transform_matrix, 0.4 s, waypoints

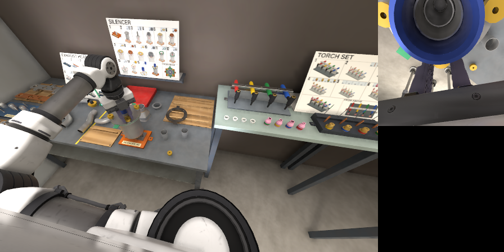R 588 362 207, 0 0 -100, 82 -57 0, 24. Base. Head 11 49. Camera 247 16 610, 65 13 -75, 20 -98 0
matrix: 0.573 0.820 -0.002 0.588 0.820 -0.573 0.003 0.362 0.001 -0.003 -1.000 0.207; gripper: 0.024
base: 0.000 0.000 0.000
head: 0.199 0.848

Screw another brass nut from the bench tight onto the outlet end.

matrix: 0.766 0.643 -0.002 0.588 0.643 -0.766 0.003 0.361 0.001 -0.004 -1.000 0.208; gripper: 0.000
head: 0.198 0.848
